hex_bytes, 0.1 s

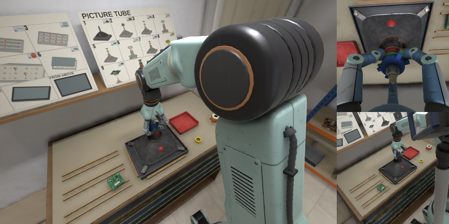R -66 478 421, 0 100 -1, -100 0 1, 40, tips 0 -27 147, 24 14 147, -25 15 146. Base. Camera 662, 0 67 74, 100 0 0

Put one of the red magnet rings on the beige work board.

8017FF7E7800800800D36800800800800800800800800800800800800
